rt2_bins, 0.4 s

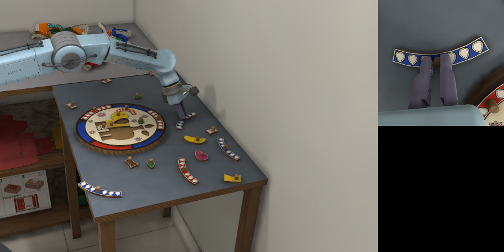R 830 -29 27, 29 -31 -90, -73 -69 0, 11. Base. Camera 292 -1278 831, 35 77 -53, 92 -38 6

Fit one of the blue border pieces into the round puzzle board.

0 128 128 137 128 128 128 255 128 128 128
